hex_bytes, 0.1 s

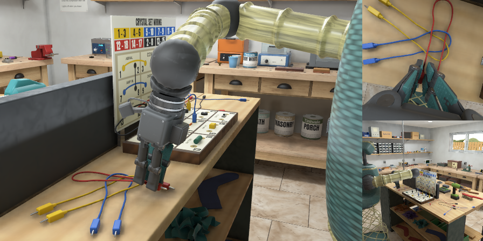R -58 296 632, -21 97 10, 42 0 91, 11. Base. Camera 1219, 0 27 96, 100 -2 0

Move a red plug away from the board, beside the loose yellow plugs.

84E77077F7CE8008CDFFC800800800
